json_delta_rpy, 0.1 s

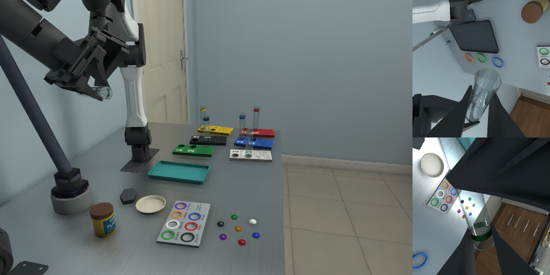R 190 -81 339, 48 52 -71, 34 64 69, 24. L 135 -41 329, 24 -66 -71, 52 71 -48, 24. Camera 509 -555 453, -22 90 -37, 97 23 -1

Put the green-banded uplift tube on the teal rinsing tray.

{"right": {"rotation": {"roll": 0.1, "pitch": 0.2, "yaw": -0.3}, "grip": 0.63}, "left": {"grip": 0.27}}
